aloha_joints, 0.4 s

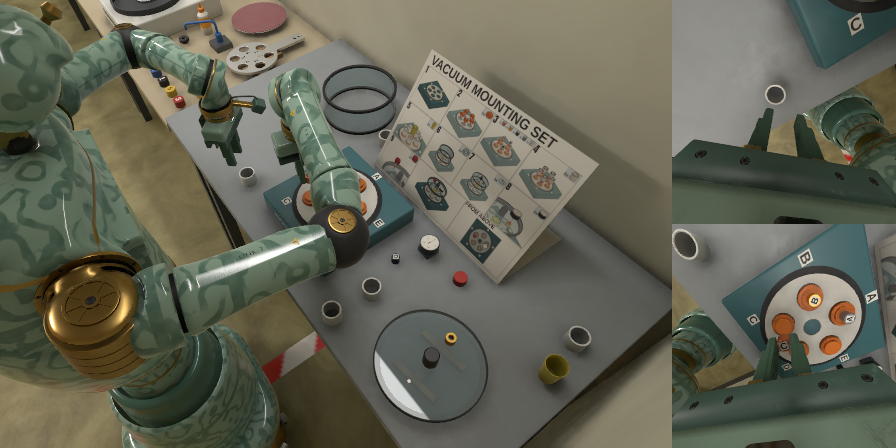R joints 90 11 -80 89 -142 122 -41, 479 -1 135, 0 -1 -100, 97 -25 0, 17. L joints 79 46 -75 128 122 -123 78, 383 172 114, 1 0 -100, -69 -72 -1, 30. Torso joints 296. Base. Camera 209 -588 842, 28 51 -81, 83 -55 -6
[1.381, 0.804, -1.301, 2.239, 2.129, -2.146, 1.365, 0.27, 1.562, 0.187, -1.398, 1.550, -2.472, 2.122, -0.710, 0.15, 0.296, 0.000, 0.000, 0.000]

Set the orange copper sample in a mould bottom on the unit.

[1.379, 0.805, -1.299, 2.240, 2.128, -2.145, 1.364, 0.27, 1.526, 0.171, -1.407, 1.534, -2.491, 2.086, -0.693, 0.00, 0.296, 0.000, 0.000, 0.000]
